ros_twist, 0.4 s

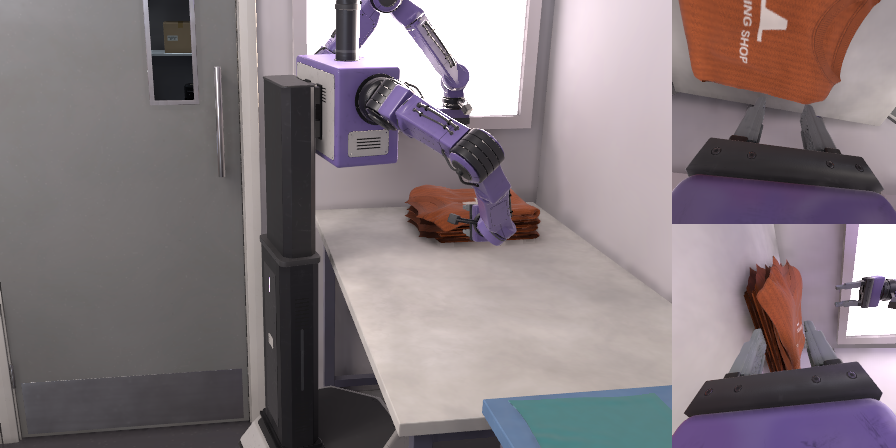R 355 -148 106, 18 96 -22, 4 22 98, 55. L 469 182 231, 0 1 -100, -98 19 0, 50. Base. Camera -668 -1877 744, 33 89 -31, 94 -34 1

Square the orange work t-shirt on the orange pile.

right_twist: {linear: {x: -0.002, y: 0.013, z: -0.020}, angular: {x: 0.00, y: 0.00, z: 0.00}}
right_gripper: {position: 0.050}
left_twist: {linear: {x: 0.000, y: 0.000, z: 0.000}, angular: {x: 0.00, y: 0.00, z: 0.00}}
left_gripper: {position: 0.050}
cmd_vel: {linear: {x: 0.000, y: 0.000}, angular: {z: 0.000}}
